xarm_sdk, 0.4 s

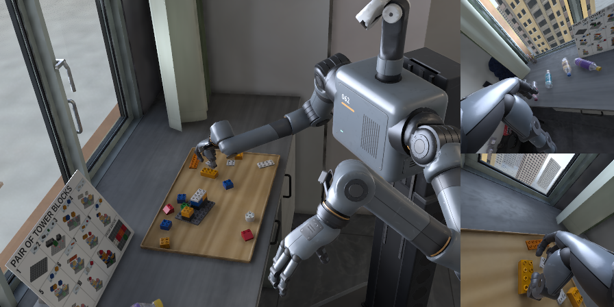R 376 -590 56, 2 0 -100, 15 -99 0, 19, tips 17 22 107, 26 71 109, 6 44 75, -13 40 66. L 511 326 424, 0 0 -100, -100 0 0, 96, tips 17 13 122, 29 -106 123, 6 -107 125, -18 -107 121. Base. Camera 899 954 1240, -31 -76 -58, -91 42 -7
right.set_servo_cartesian([375.8, -590.5, 55.8, 180.0, -0.9, 8.4])
right.set_gripper_position(172)
right.move_thumb(16.7, 21.6, 107.0)
right.move_index(26.2, 71.4, 108.9)
right.move_middle(5.6, 43.6, 74.5)
right.move_ring(-13.1, 40.3, 66.3)
left.set_servo_cartesian([511.4, 326.0, 424.0, 179.9, -0.1, -90.0])
left.set_gripper_position(850)
left.move_thumb(16.9, 12.7, 121.9)
left.move_index(29.1, -106.0, 123.5)
left.move_middle(5.6, -106.9, 124.6)
left.move_ring(-18.0, -107.0, 121.0)
base.move(0.0, 0.0, 0.0)

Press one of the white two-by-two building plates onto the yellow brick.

right.set_servo_cartesian([342.6, -645.2, 30.7, 179.8, -1.2, 3.8])
right.set_gripper_position(173)
right.move_thumb(16.8, 21.5, 107.1)
right.move_index(26.6, 71.5, 109.0)
right.move_middle(5.6, 43.7, 73.9)
right.move_ring(-13.2, 40.3, 66.4)
left.set_servo_cartesian([511.4, 325.9, 423.7, 179.9, 0.0, -90.0])
base.move(0.1, 0.0, 0.0)
